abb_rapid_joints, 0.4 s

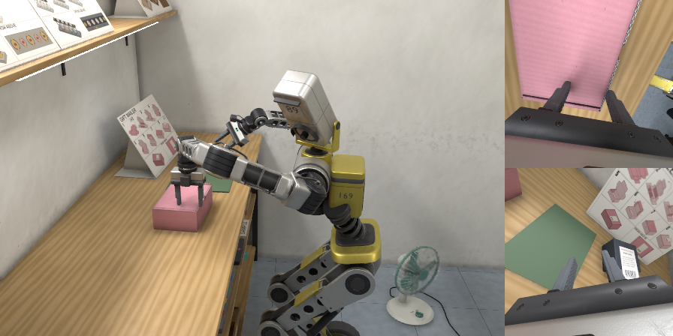R joints 138 93 -124 126 -110 57 -15, 464 -356 141, 79 9 -61, 53 -61 59, 46. L joints 121 25 -115 91 -62 80 -32, 460 103 93, -1 0 -100, -100 -2 1, 66. Torso joints 233. Base. Camera -35 1635 863, 16 -91 -37, -98 -18 0
T_ROB_R: MoveAbsJ [138.1,92.8,-123.5,126.4,-109.6,56.8,-14.7], vmax, fine, tool0;
T_ROB_R: g_MoveTo 46.3;
T_ROB_L: MoveAbsJ [120.8,25.2,-115.0,90.9,-61.7,80.4,-31.8], vmax, fine, tool0;
T_ROB_L: g_MoveTo 65.9;
Set_torso [233.5];
Set_base [0.0,0.0,0.0];

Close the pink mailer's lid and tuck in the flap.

T_ROB_R: MoveAbsJ [131.2,101.4,-117.2,108.9,-85.6,45.7,-76.4], vmax, fine, tool0;
T_ROB_L: MoveAbsJ [120.2,25.1,-115.2,90.5,-61.9,80.3,-32.1], vmax, fine, tool0;
T_ROB_L: g_MoveTo 66.0;
Set_torso [232.4];
